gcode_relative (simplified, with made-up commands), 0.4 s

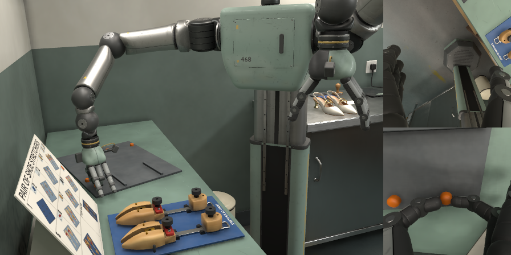R 415 -510 873, 1 4 -100, 44 90 4, 12, tips 0 -17 129, 23 93 137, 0 13 130, -23 92 138. L 499 255 1207, 0 0 -100, 0 -100 0, 126, tips 0 76 145, 23 -74 147, 0 -74 147, -23 -74 147. Base. Camera 1325 354 1429, -85 -45 -29, -45 89 -4

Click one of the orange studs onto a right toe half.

T1 G91 G1 X5.3 Y13.7 Z63.5 A0.0 B-0.1 C-0.7 S0.0
T1 M100 (index) 0.0 -5.6 3.4
T1 M100 (ring) 0.0 -3.3 2.1
